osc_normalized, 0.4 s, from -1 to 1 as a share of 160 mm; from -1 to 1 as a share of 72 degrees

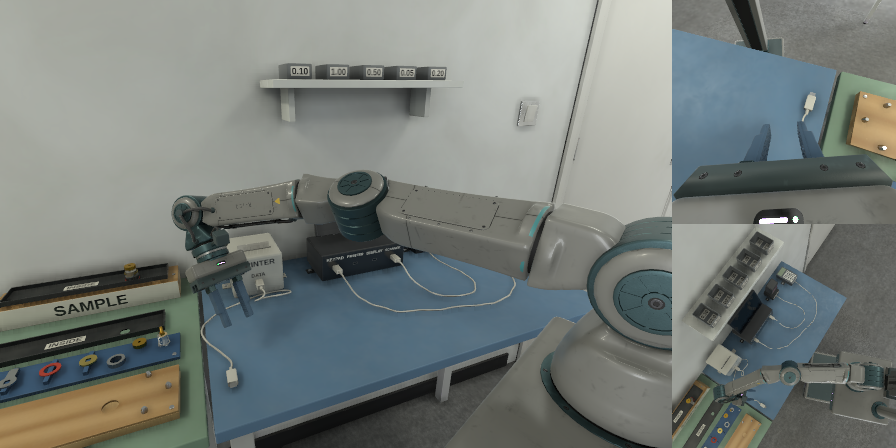R 619 216 80, -57 -2 -82, -4 100 0, 38. Camera 52 475 503, 68 -63 -36, -68 -73 0

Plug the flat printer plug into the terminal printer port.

[-0.120, 0.180, -0.033, -0.001, 0.002, -0.267, 0.32]
